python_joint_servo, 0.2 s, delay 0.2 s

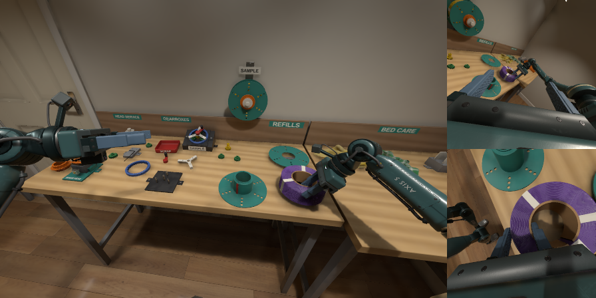R joints 27 60 -17 95 -94 85 -46, 476 -356 897, 22 43 -87, 88 -48 -1, 42. L joints 39 44 -16 111 -63 60 -17, 458 118 1151, 20 -98 -7, -90 -21 37, 110. Torso joints 371. Base. Camera 118 -13 1320, 84 -12 -54, -14 -99 0
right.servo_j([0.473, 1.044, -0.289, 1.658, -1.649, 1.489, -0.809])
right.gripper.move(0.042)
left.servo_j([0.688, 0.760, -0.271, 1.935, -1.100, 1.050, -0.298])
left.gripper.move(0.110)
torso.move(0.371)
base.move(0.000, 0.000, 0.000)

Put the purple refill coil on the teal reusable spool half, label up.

right.servo_j([0.615, 0.978, -0.321, 1.811, -1.867, 1.512, -0.244])
right.gripper.move(0.029)
left.servo_j([0.682, 0.761, -0.268, 1.936, -1.098, 1.050, -0.301])
torso.move(0.372)
